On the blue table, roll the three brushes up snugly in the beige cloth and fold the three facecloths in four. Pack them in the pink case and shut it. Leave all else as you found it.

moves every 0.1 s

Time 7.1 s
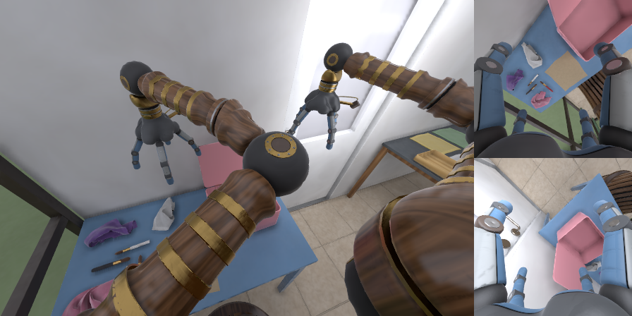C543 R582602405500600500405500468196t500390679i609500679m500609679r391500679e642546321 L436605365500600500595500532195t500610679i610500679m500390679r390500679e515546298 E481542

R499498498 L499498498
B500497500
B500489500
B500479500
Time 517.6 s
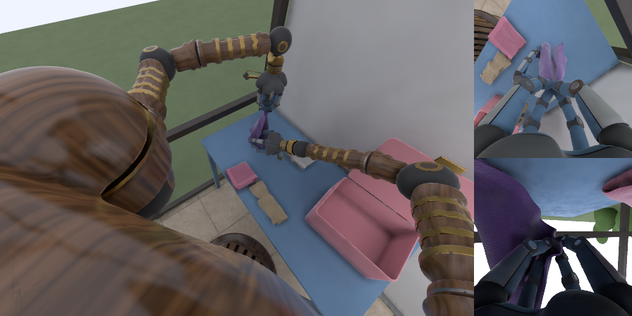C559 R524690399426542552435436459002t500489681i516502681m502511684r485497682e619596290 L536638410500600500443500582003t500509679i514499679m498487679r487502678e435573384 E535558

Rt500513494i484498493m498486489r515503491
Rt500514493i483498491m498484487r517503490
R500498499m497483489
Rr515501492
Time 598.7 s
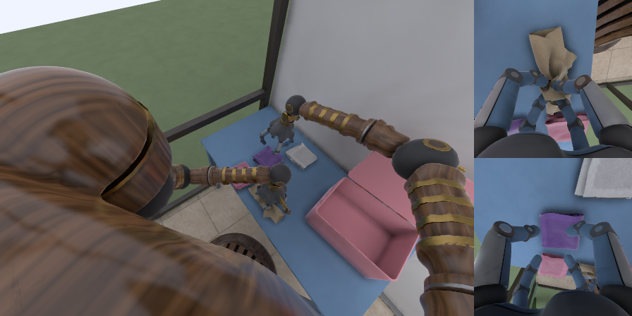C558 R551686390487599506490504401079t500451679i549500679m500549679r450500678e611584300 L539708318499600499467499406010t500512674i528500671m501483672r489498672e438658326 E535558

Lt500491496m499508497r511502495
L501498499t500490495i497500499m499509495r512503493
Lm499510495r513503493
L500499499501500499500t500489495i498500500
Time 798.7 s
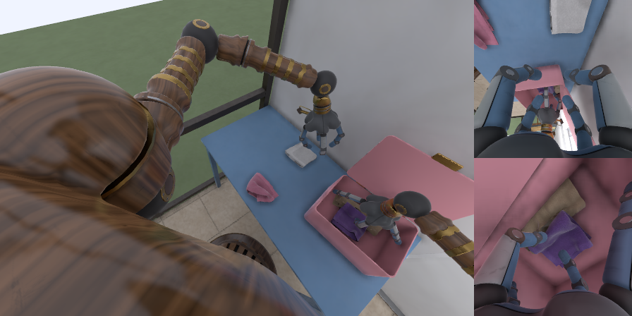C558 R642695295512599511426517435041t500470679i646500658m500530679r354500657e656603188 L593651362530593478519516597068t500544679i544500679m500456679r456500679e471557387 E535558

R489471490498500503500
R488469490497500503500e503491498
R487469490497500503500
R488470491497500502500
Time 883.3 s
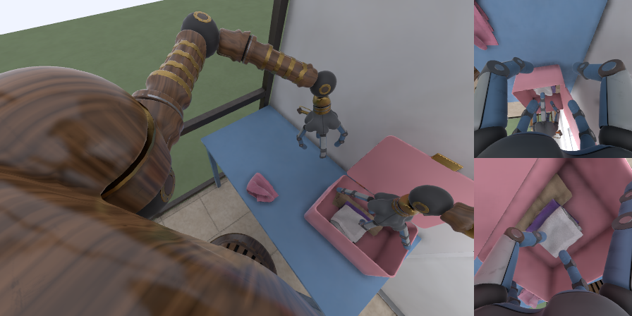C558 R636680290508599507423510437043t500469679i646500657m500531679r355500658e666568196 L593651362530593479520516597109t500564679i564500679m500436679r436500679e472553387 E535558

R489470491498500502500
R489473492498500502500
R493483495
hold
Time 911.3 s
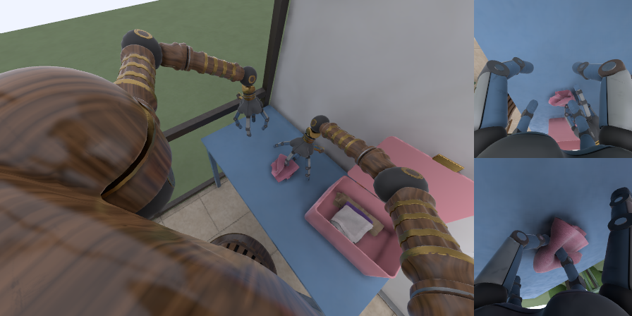C559 R577712374471594480423465447029t500475678i636500666m501522678r363500665e611605291 L521679414512598483523514596109t500564679i564500679m500436679r436500679e428562383 E535558

R503498499502500497500t500492500i510500491m499511501r491500493
R501497500502500497500t500498501i507500494m500503501
R501497500502500497500t500501500
R502497500503500497500t500504499i498500502m500494498r501500501
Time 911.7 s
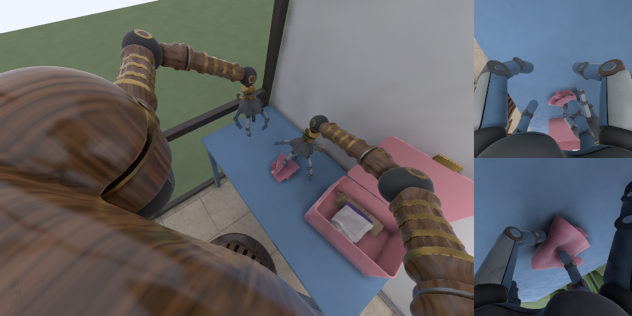C559 R578712375475595483422470446046t500467679i647500657m500532679r355500658e612604291 L521679414512598483523514596109t500564679i564500679m500436679r436500679e428562383 E535558

R503497499503500497500t500507497i493500506m500490496r508500506
R502496499502500497500t500500501i500500499m500501500r499500499
R502496500502500497500t500497501i503500497
R502496500502500497500
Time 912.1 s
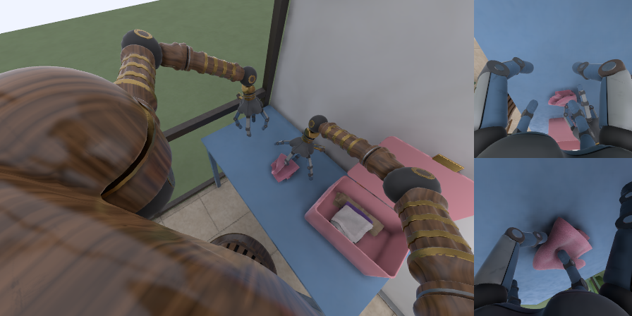C559 R579711375480597486420476445041t500469679i644500659m500530678r356500659e615602290 L521679414512598483523514596109t500564679i564500679m500436679r436500679e428562383 E535558

R502497500502500497500
R501497499502500498500
hold
hold
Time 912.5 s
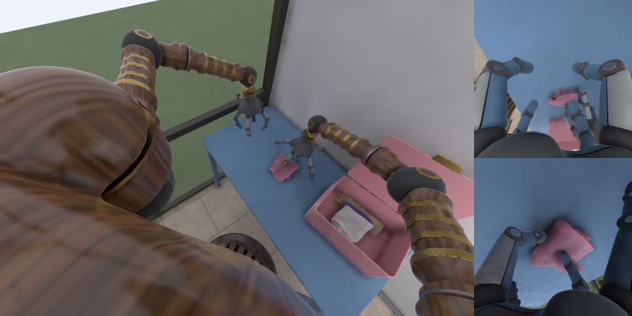C559 R580711376483598488419479444044t500468679i646500657m500532678r354500657e616601289 L521679414512598483523514596109t500564679i564500679m500436679r436500679e428562383 E535558

hold
hold
R500492499
R500485499500500499500
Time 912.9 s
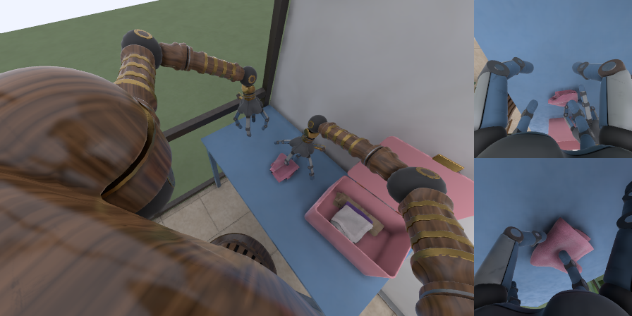C559 R580711376483598488420479444044t500468679i646500657m500532678r354500657e617601289 L521679414512598483523514596109t500564679i564500679m500436679r436500679e428562383 E535558

R501482499
R501483498
R501483498501500500500
R501483499
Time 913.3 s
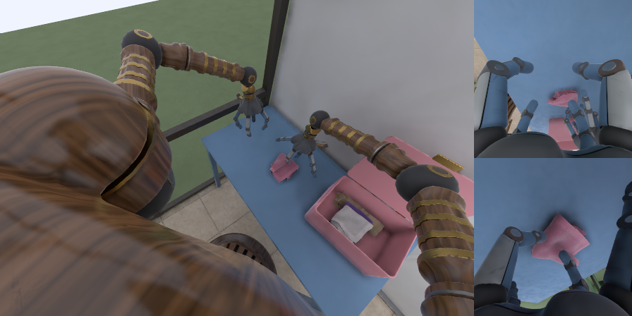C559 R580703376484598489419481444044t500468679i646500657m500532678r354500657e620597289 L521679414512598483523514596109t500564679i564500679m500436679r436500679e428562383 E535558

R501482497500500499500e501498500
R500481493500500499500
R500480487501500498500
R500478482502501498500
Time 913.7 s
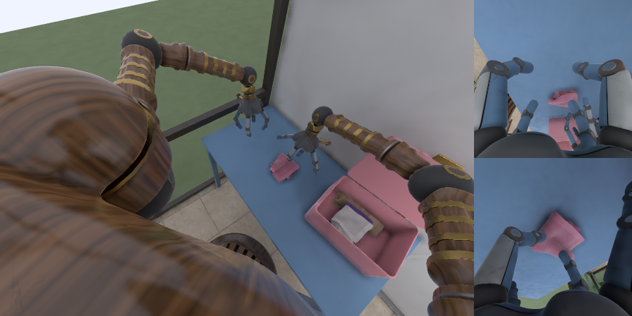C559 R580695373486599490419483444044t500468679i646500657m500532678r354500657e625593286 L521679414512598483523514596109t500564679i564500679m500436679r436500679e428562383 E535558

R501477479502501498500
R501478478501501498500
R500478479501501498500
R499478480501501498500
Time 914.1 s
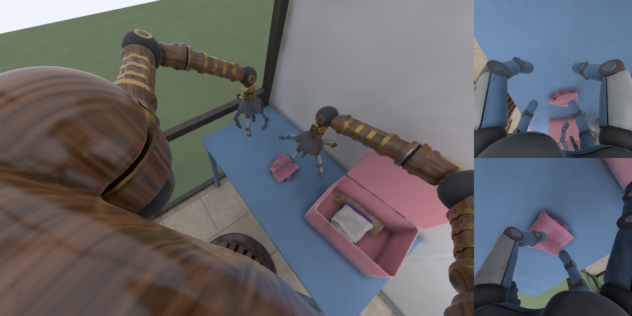C558 R580686365490599494417488445044t500468679i646500657m500532678r354500657e634587280 L521679414512598483523514596109t500564679i564500679m500436679r436500679e428562383 E535558

R500478480501501497500
R501479481
R500487488500500499500
R500495495
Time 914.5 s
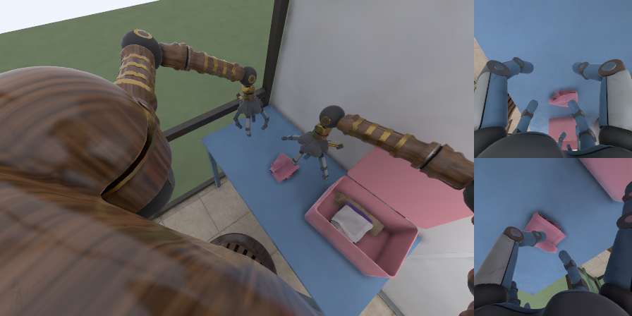C558 R581678359493600496416492446044t500468679i646500657m500532678r354500657e640582275 L521679414512598483523514596109t500564679i564500679m500436679r436500679e428562384 E535558

hold
hold
hold
R500498498
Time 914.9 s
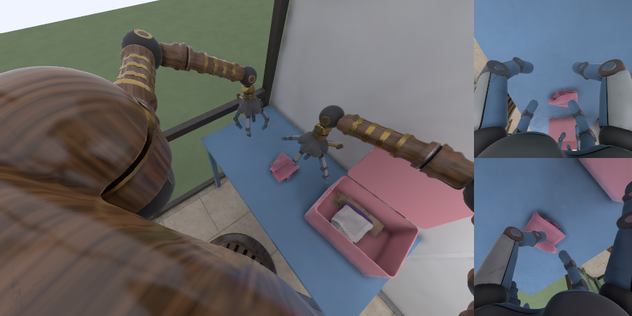C559 R581679358493600495416491446044t500468679i646500657m500532678r354500657e640582275 L521679414512598483523514596109t500564679i564500679m500436679r436500679e428562383 E535558

Rt500496502i498500502m500504502r502500502
Rt500480506i490500508m500523506r510500508
Rt500456508i477500516m500545506r523500516
Rt500439500i472500517m500562500r530500517
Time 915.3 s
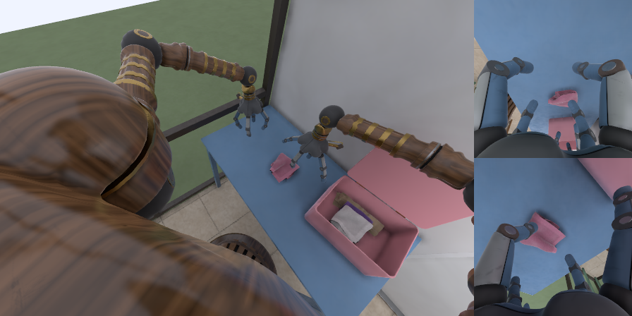C558 R581679358493600495416491446111t500434687i630500669m500564686r370500669e640582275 L521679414512598483523514596109t500564679i564500679m500436679r436500679e428562383 E535558

Rt500448494i474500513m500544498r525500513
Rt500469493m500535493
Rt500489497m500518495
Rt500496499
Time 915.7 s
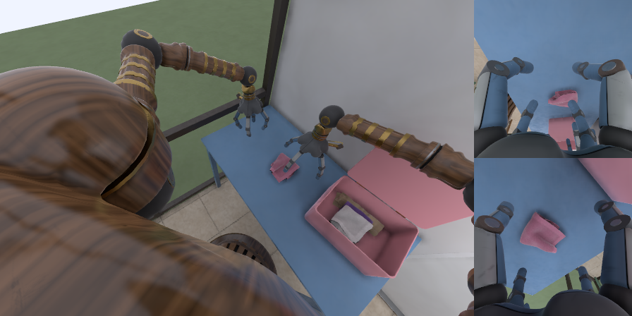C558 R580679358493600495416491446196t500393680i610500678m500608680r389500679e640582275 L521679414512598483523514596109t500564679i564500679m500436679r436500679e428562383 E535558

Rt500497499
Rr501500500
R502496496500502500500t500510499i493500500m500495500r506500500 L503499494501500501500t500494500i494500500m500506500r506500500
R507493492501504499500t500512500i488500500m500489500r512500500 L508501486t500489500i489500500m500511500r511500500
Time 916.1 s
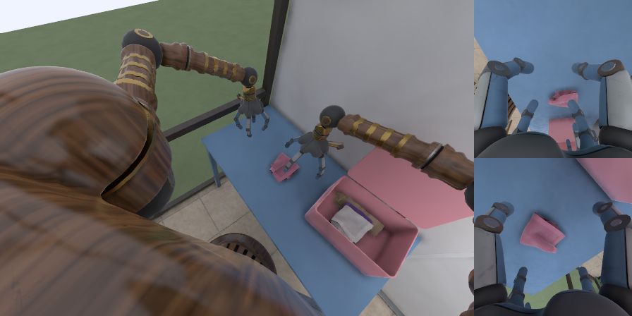C559 R581678357493600495415492448189t500397679i605500679m500606679r394500679e640582275 L522679412511598484523513596103t500561679i561500679m500439679r439500679e428562383 E535558

R510491489501505499500t500511500i488500500m500489500r512500500 L512502479501500501500t500488500i488500500m500512500r512500500
R511491487501505499500t500507500i488500500m500489500r511500500 L513502477502499502500t500487500i488500500m500512500r512500500e513499503
R510491487501505499500t500505500i488500500m500489500r511500500 L513502478t500487500i488500500m500512500r512500500e516499504
R511491488500505499500t500504500i488500500m500489500r511500500 L513502479502499501500t500487500i488500500m500512500r512500500
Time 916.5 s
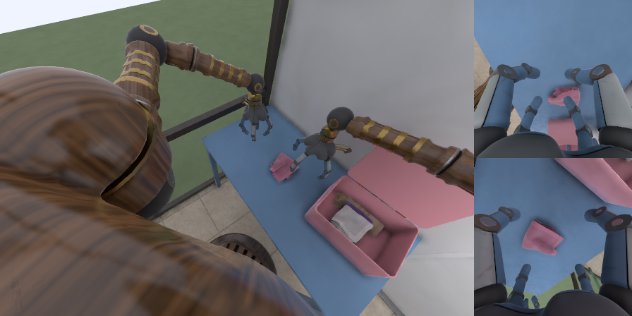C558 R586674353495600497411494454164t500407679i589500679m500590679r410500679e645579270 L527680404510599486522512597070t500544679i546500679m500454679r454500679e432559385 E535558

R510491488500505499500t500505500i488500500m500489500r511500500 L513503478502500501500t500487500i487500500m500512500r512500500
R510490488501505498500t500507500i488500500m500489500r511500500 L512501479502500501500t500488500i487500500m500513500r513500500
R510492488500505498500t500508500i488500500m500489500r511500500 L511502478501499501500t500494500i493500500m500511500r511500500e516502503
R510491488500506499500t500509500i488500500m500489500r511500500 L512502478501499501500t500497500i494500500m500506500r506500500
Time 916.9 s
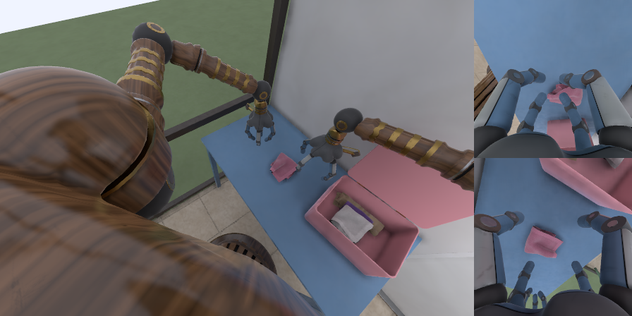C558 R590671348497600498408497462142t500416679i574500679m500577679r423500679e649577265 L532683395508599489521510597044t500531679i534500679m500468679r468500679e437559386 E535558

R510491488501505499500t500509500i488500500m500489500r512500500 L513503479502500501500t500497499i496500499m500503499r503500499
R511492488501505499500t500509500i488500500m500488500r512500500 L513503478502500502500t500499500r502500500
R510491488500505499500t500509500i488500500m500488500r512500500 L513502478502499502500i498500500m500501500
R510491488500505499500t500509500i488500500m500488500r512500500 L512502478r501500500e520502503
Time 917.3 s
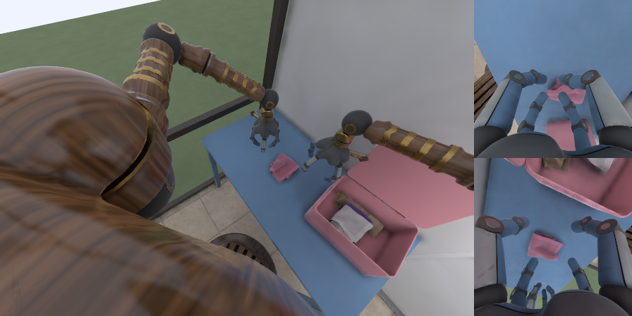C558 R594669344498600499405498469119t500426679i561500679m500564679r436500679e652575259 L537685387506599491520507598040t500530679i530500679m500470679r470500679e443559387 E535558

R509492487501505499500t500511500i488500500m500488500r512500500 L512503479501500501500
R510492487501506499500t500512500i488500500m500487500r512500500 L512503479502500501500
R510493487501507500500t500512500i488500500m500487500r513500500 L513504478502499501500
R510496487501507501500t500513500i490500500m500487500r513500500 L512506479502499501500
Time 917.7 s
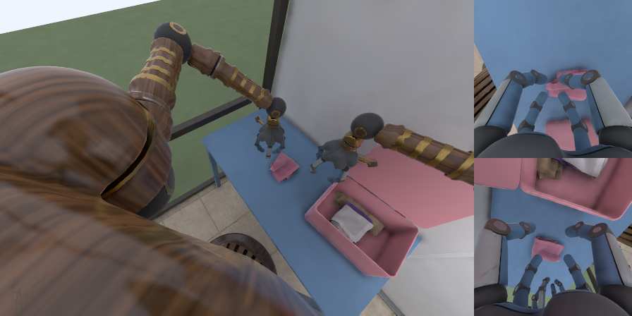C558 R599665338499600502402500479085t500443679i545500679m500547679r453500679e656573253 L543687377504600494519505598040t500530679i530500679m500470679r470500679e451559387 E535558

R510497487501507502500t500513500i495500500m500494500r506500500 L511507480
R510497486502508502500t500513500i496500500m500495500r505500500 L512507480501500501500e523509500
R509497486502507502500t500502499i496500499m500495499r504500499 L512507480501500501500
R509497486502507502500t500506497i489500496m500488496r512500496 L512506479502500501500
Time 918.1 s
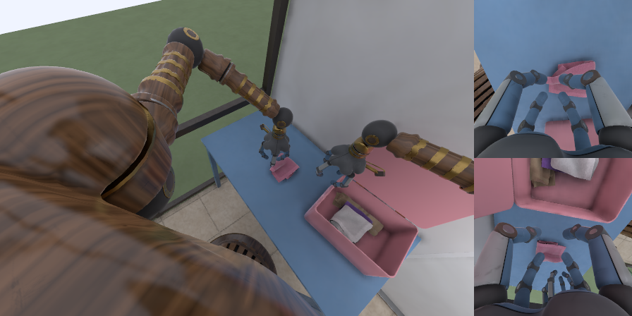C558 R603665333497600505401497490066t500454679i539500678m500539679r460500679e659574244 L548692369503600496518504598040t500530679i530500679m500470679r470500679e459562388 E535558

R509497487502508502500t500505500i500499500m500499500r501500500 L511507480
R510496487502508502500t500506499i496500499m500495498r505500498 L511506480501499501500
R509497487502507502500t500509497i490500496m500490496r511500496 L511507480502499501500
R509497487502507502500t500499500i503500501m500503501r497500501 L511507480e524509497
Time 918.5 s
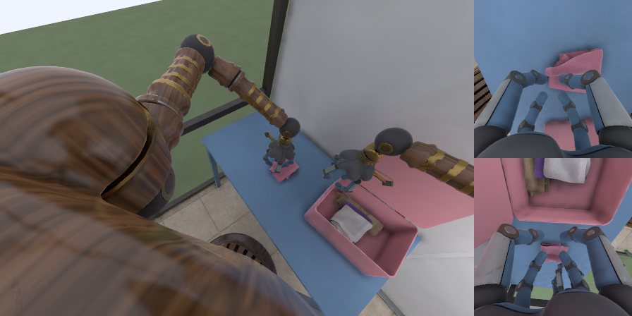C558 R608665328494599508400494502047t500464676i530500675m500530675r470500675e662575233 L553695360501600498518501598040t500530679i530500679m500470679r470500679e468566387 E535558

R508497486501507503500t500498502i507500503m500508503r492500503 L511507480501500501500e525511496
R509496486501508502500 L512506480501500501500e522512496
R507497489502506501500i504500501 L510509482501500501500
R503498494501503501500 L507514486501500500500
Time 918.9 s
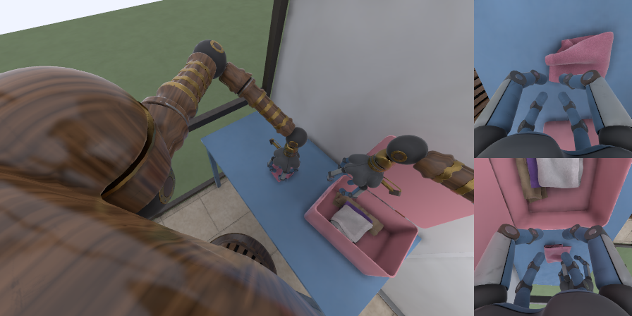C558 R611664323493599511401491511060t500460679i539500679m500539679r461500679e664576224 L557699354500600500517500598040t500530679i530500679m500470679r470500679e477569386 E535558

R501498497500502501500 L506518490
L505519493
L502515493500500500500
L500506497
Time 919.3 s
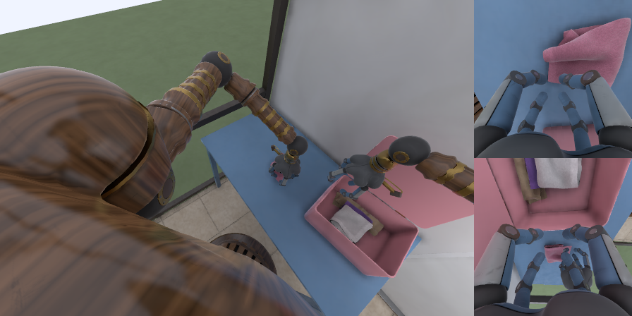C558 R611663322492599511401490512060t500460679i540500679m500540679r460500679e664576223 L560707349499600500517500598040t500530679i530500679m500470679r470500679e481576384 E535558

L499500499
hold
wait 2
R499499500
R498499501 L498498500
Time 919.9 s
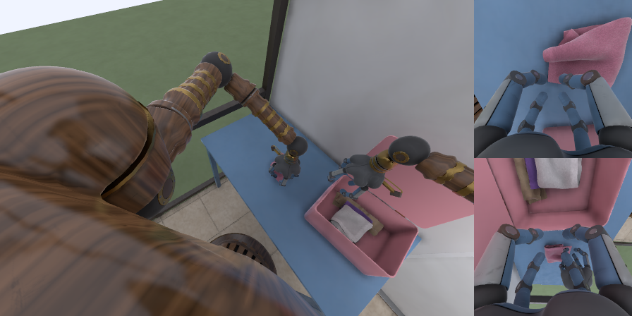C558 R611664323492599511401490512060t500460679i540500679m500540679r460500679e664576223 L560707350500600500517500598040t500530679i530500679m500470679r470500679e481577384 E535558

hold
hold
hold
L499507500
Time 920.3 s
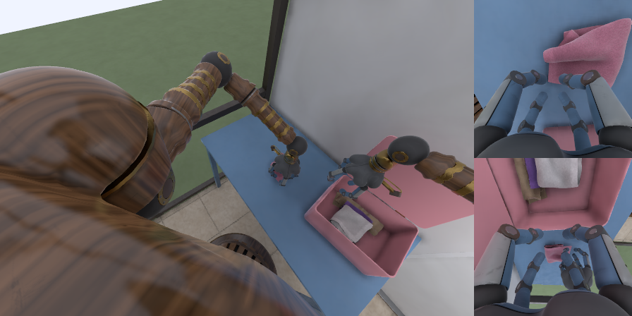C558 R611664323492599511401490512060t500460679i540500679m500540679r460500679e664576223 L560708350500600500517500598040t500530679i530500679m500470679r470500679e481576384 E535558

L498514501e504511497
L498515500
L499511500
L499508499
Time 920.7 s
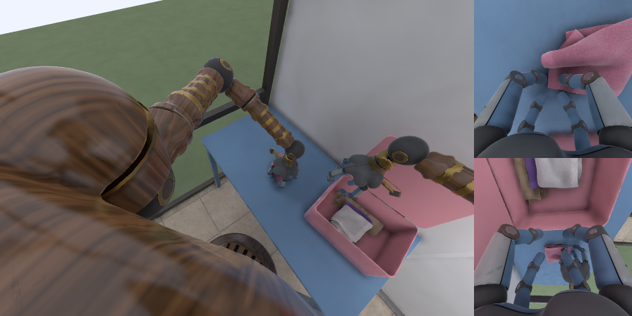C558 R611664323492599511401490512060t500460679i540500679m500540679r460500679e664576223 L559714350499600500517500598040t500530679i530500679m500470679r470500679e482581383 E535558

L499505500
L499504500
L499503500
L499502499
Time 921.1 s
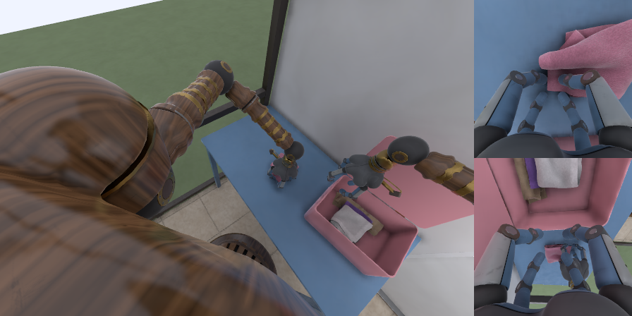C558 R611664323492599511401490512060t500460679i540500679m500540679r460500679e664577223 L560716351500600500517500598039t500529679i530500679m500470679r470500679e482582382 E535558

Lt500501500
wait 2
L499500500t500497501i494500500m500505500r505500500
L499500501
L499500501t500496501i494500500m500506500r505500500
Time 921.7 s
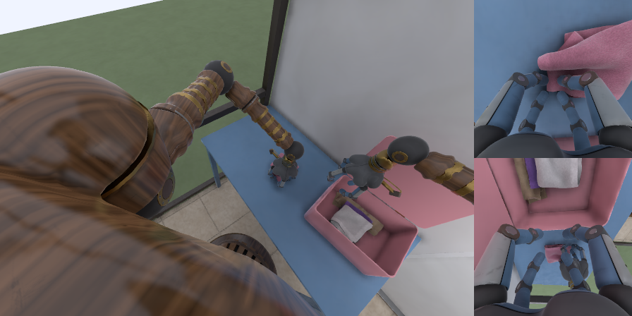C558 R611664323492599511401490512060t500460679i540500679m500540679r460500679e664577223 L560716351500600501517499598032t500525679i525500679m500474679r474500679e482582382 E535558

L499500501t500496501i494500500m500506500r506500500
L499500501t500495500i494500500m500506500r506500500
L499500501t500495500i494500500m500506500r506500500
L499501502t500495500i493500499m500506499r506500499
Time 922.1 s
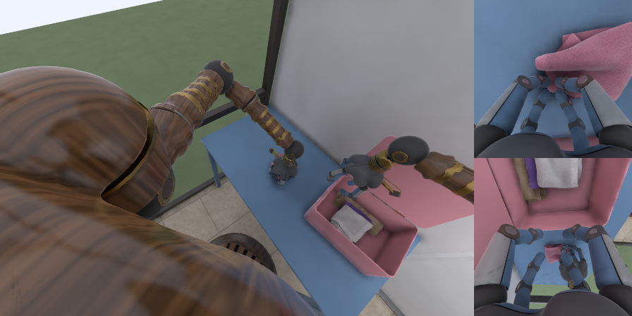C558 R611664323492599511401490512060t500460679i540500679m500540679r460500679e664577223 L560716352500600501517499598021t500520679i520500680m500480679r480500679e482582382 E535558

L499501502t500495500i493500499m500506499r506500499
L499501502t500495500i493501499m500506499r506500499
L499501502t500501500i493501499m500505500r506501500
L499501502i495502499m500506500r506501500
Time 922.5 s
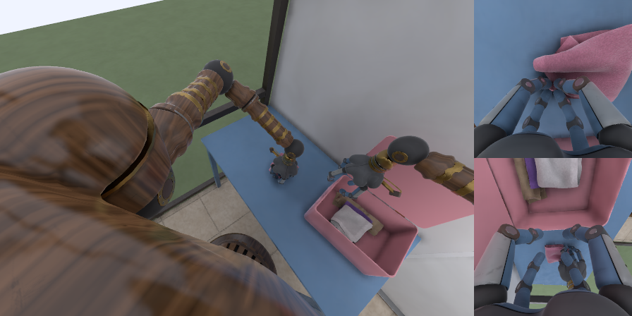C558 R611664323492599511401490512060t500460679i540500679m500540679r460500679e664577223 L560716353500600500517500598012t500516679i515499680m499485680r485499680e482582383 E535558

L499501502i498502499m500507499r508501499
L499501503m501508499r508501498
L499502503t500498499i494500497m501505497r505500497
Lt500495498i489500495m500509495r509500495
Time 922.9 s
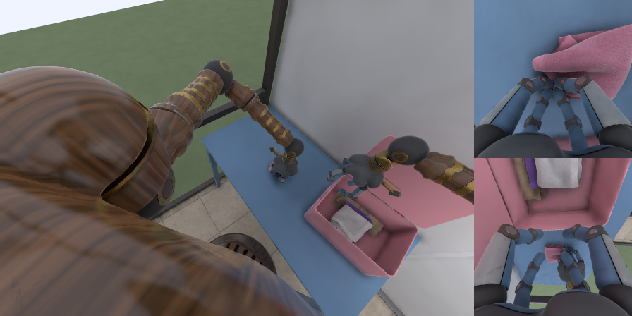C558 R611664323492599511401490512060t500460679i540500679m500540679r460500679e664577224 L561716354500600500518500598010t500518679i515501680m500488680r488500681e482582383 E535558

Lt500492496i484499492m500512492r513500492
Lt500492496m501514492r514501492
L498501500i485500492
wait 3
L498497500
L497492501
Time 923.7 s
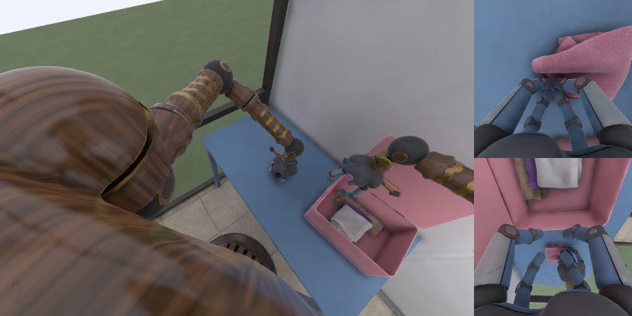C558 R611664323492599511401490512060t500460679i540500679m500540679r460500679e664577223 L560716355500600500518500598008t500517678i513500680m499489679r489499680e482582383 E535558

L498490501
L498488500e501494501
L498487501e501493501
L498487502e500494501
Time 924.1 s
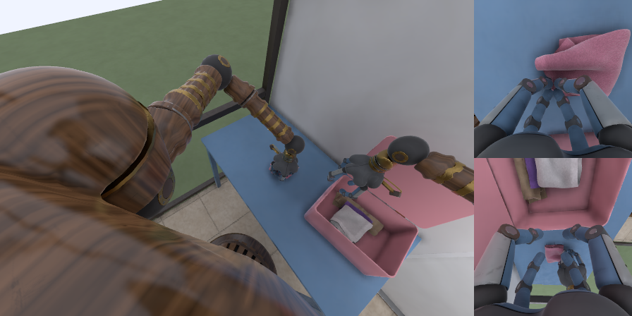C558 R611664323492599511401490512060t500460679i540500679m500540679r460500679e664576223 L560712355500600500517500598008t500517678i513500680m499489679r489499680e481578383 E535558

L496486503
R499499500 L495484505
L495484505
L495484505
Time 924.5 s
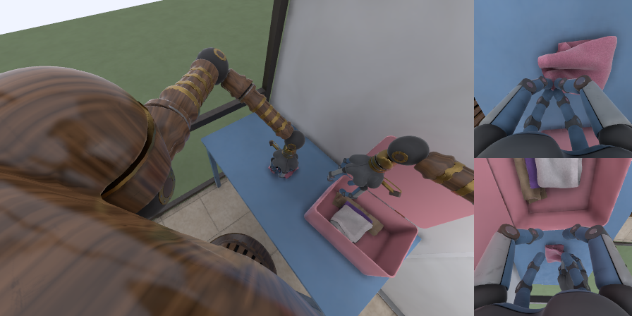C558 R611664323492599511401490512060t500460679i540500679m500540679r460500679e664577223 L558706357500600500517500598008t500517678i513500680m499489679r489499680e478574385 E535558

L495484506
L495484506
L495484505
L495485505
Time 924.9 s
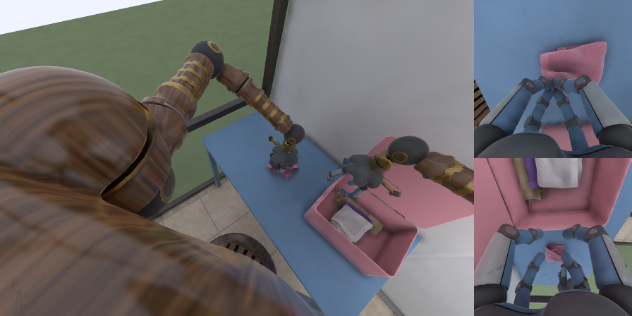C558 R611664323492599511401490512060t500460679i540500679m500540679r460500679e664577223 L557699360500600500517500598008t500517678i513500680m499489679r489499680e474569386 E535558

L497490503
hold
hold
hold
hold
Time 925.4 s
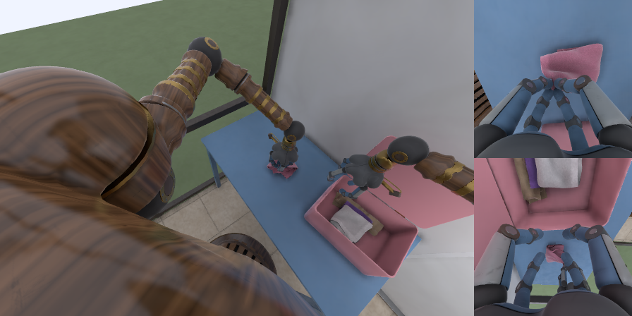C558 R611664323492599511401490512060t500460679i540500679m500540679r460500679e664577223 L556697361500600500517500598008t500517678i513500680m499489679r489499680e473567386 E535558

R488499499t500503500i498500500m500497500r503500500 L499496506498500500500e500500500
R478500500501501499500t500505500i495500500m500495500r505500500 L499494512496500500500
R474501501t500505500m500495500r505500500 L498493516495500500500
R473501500500501499500t500505500i495500500m500494500r505500500 L498493516495500500500
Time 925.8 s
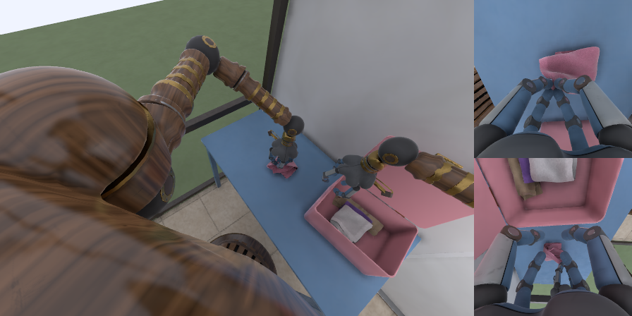C558 R604665323493599512401491513051t500465679i536500679m500536679r464500679e663578227 L556695365499600495518505598008t500517678i513500680m499489679r489499680e471567387 E535558

R474501500t500504500i495500500m500495500r505500500 L499493516495500499500
R474501500500501500500t500502499i497500499m500496499r504500499 L500493514495500499500
R475500500t500505498i492500497m500492497r508500497 L499493514495500500500
R475500500501501500500t500501499i499500499m500498499r502500499 L499493514495500500500
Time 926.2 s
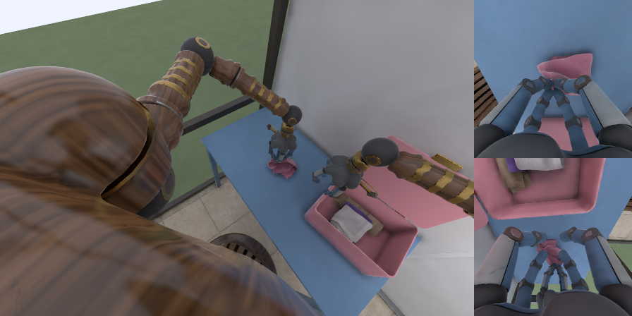C558 R593666323494599512401492515041t500469678i530500678m500529678r470500678e661580234 L556693372500599487518512598008t500516678i513500680m499489679r489499680e467568387 E535558

R476502501t500503499i496500498m500495498r504500498 L499494514495500500500
R477504503500501500500t500505498i493500497m500493497r507500497 L500495514496500500500e501509499
R478507505500501500500 L501497514496499500500e504509499
R479509507501501499500t500502499i496500499 L501499514495499500500e503513498
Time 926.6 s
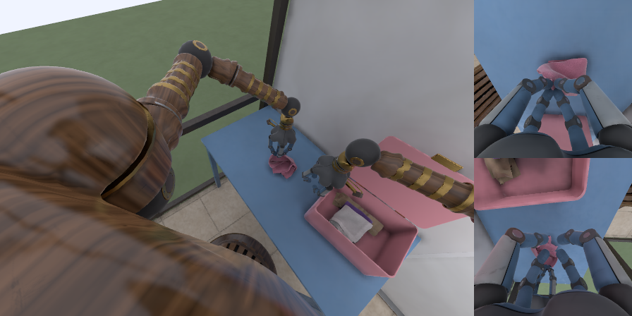C558 R583668325494599513402492516028t500475676i524500675m500522675r477500675e658584241 L557691378500598480517519597008t500516678i513500680m499489679r489499680e465570387 E535558

R479510508t500494503i507500504m500509504r492500504 L501500514495500500500e505515498
R480509508501500500500t500494503 L501500513495500500500e507513498
R480510507501500500500 L501500513495500500500
R480509507502500500500 L501498513495500500500
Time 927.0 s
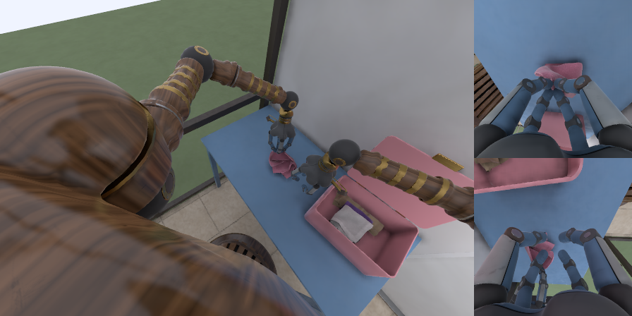C558 R575672329495599514402492517040t500470678i529500678m500529678r471500678e654588249 L557692383500596473517527595008t500516678i513500680m499489679r489499680e466574386 E535558

R479509507m500501500 L502499513495500500500
R480509508501501500500 L502499513495500500500
R480510508501501500500 L501500513495500500500
R480510508 L501500513496500500500
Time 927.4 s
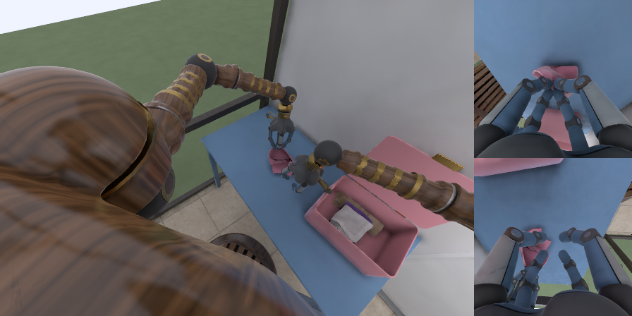C558 R566678333495599515402493517042t500469679i530500679m500531679r470500679e649593257 L558692390499593464517535592008t500516678i513500680m499489679r489499680e469580385 E535558

R482511508502500499500 L502499511496500500500
R484512508 L501499507497500500500
R488515509 L500498504
R492517510 L500498500500500500500
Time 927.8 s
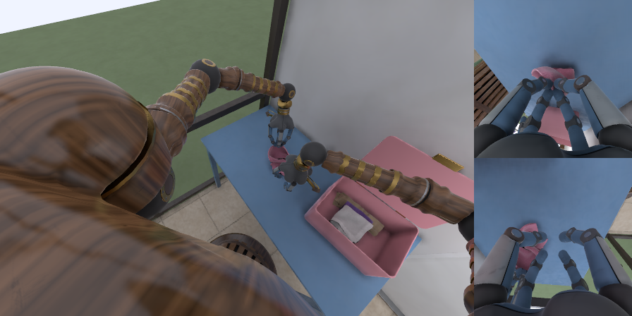C558 R559684337496599517402493517042t500469679i530500679m500531679r470500679e643598263 L559692394499592460517540590008t500516678i513500680m499489679r489499680e471583384 E535558

R493518510
R494518511
R494518511501500499500 L500498499
R495517510
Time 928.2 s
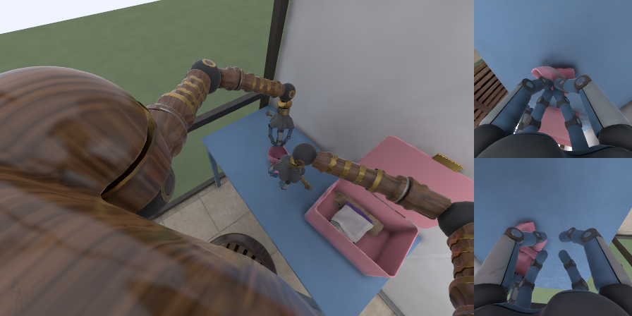C558 R556693343497599517402494517042t500469679i530500679m500531679r470500679e638603267 L559693394499592460517540590008t500516678i513500680m499489679r489499680e471583384 E535558

R496510505
hold
hold
hold
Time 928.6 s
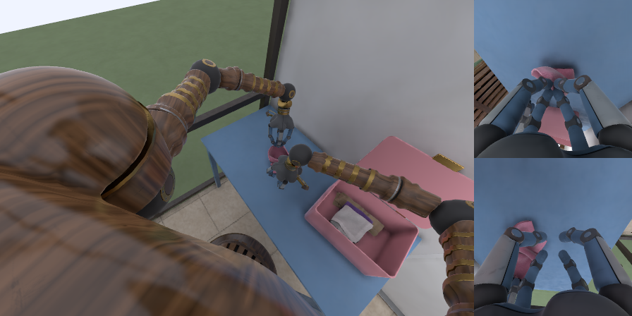C558 R555696344497599517402494517042t500469679i530500679m500531679r470500679e636604268 L559693394499592460517540590008t500516678i513500680m499489679r489499680e472583384 E535558

hold
hold
L501498498
R501498498 Le507502498
hold
